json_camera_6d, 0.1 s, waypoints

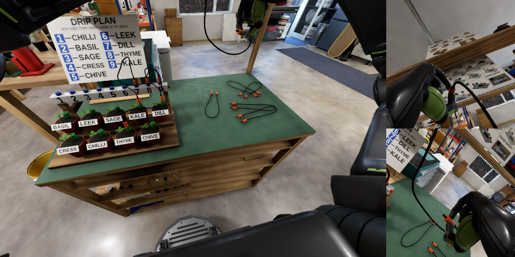R 146 -284 391, -11 44 89, -29 -87 39, 2, tips 17 33 107, 19 55 108, 6 45 62, -10 43 56, -22 42 51. L -32 -446 263, 12 -56 82, 13 83 55, 2, tips 18 -34 107, 18 -57 108, 7 -45 63, -10 -43 56, -22 -42 51. Base. Camera 493, 0 -67 -74
{"right": {"position": [0.146, -0.284, 0.391], "rotation": [-0.951, 0.215, -0.221, -0.289, -0.872, 0.394], "gripper": 0.002, "thumb": [0.017, 0.033, 0.107], "index": [0.019, 0.055, 0.108], "middle": [0.006, 0.045, 0.062], "ring": [-0.010, 0.043, 0.056], "little": [-0.022, 0.042, 0.051]}, "left": {"position": [-0.032, -0.446, 0.263], "rotation": [0.984, -0.037, -0.172, 0.126, 0.828, 0.547], "gripper": 0.002, "thumb": [0.018, -0.034, 0.107], "index": [0.018, -0.057, 0.108], "middle": [0.007, -0.045, 0.063], "ring": [-0.010, -0.043, 0.056], "little": [-0.022, -0.042, 0.051]}, "base": [0.000, 0.000, 0.000]}

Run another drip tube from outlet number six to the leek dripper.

{"right": {"position": [0.135, -0.237, 0.448], "rotation": [-0.960, 0.206, -0.191, -0.281, -0.723, 0.631], "gripper": 0.000, "thumb": [0.016, 0.035, 0.105], "index": [0.020, 0.046, 0.102], "middle": [0.006, 0.044, 0.063], "ring": [-0.010, 0.043, 0.056], "little": [-0.021, 0.041, 0.051]}, "left": {"position": [-0.026, -0.501, 0.217], "rotation": [0.998, 0.044, -0.051, 0.008, 0.677, 0.736], "gripper": 0.000, "thumb": [0.019, -0.047, 0.099], "index": [0.021, -0.044, 0.100], "middle": [0.007, -0.045, 0.063], "ring": [-0.011, -0.043, 0.056], "little": [-0.022, -0.042, 0.050]}, "base": [0.000, 0.000, 0.000]}
